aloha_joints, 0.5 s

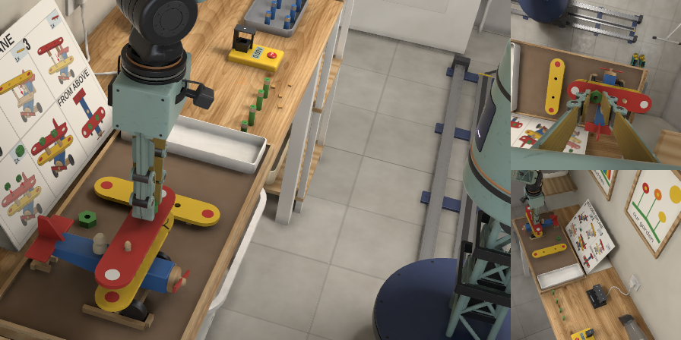R joints -45 50 82 0 48 -138, 669 641 196, 0 0 -100, -5 100 0, 28. Torso joints 210. Camera 352 1591 1076, 13 -77 -63, -96 -25 12
[-0.786, 0.878, 1.432, 0.001, 0.834, -2.409, 0.16, 0.210]

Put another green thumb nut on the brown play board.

[-0.786, 0.874, 1.430, 0.003, 0.842, -2.421, 0.10, 0.210]
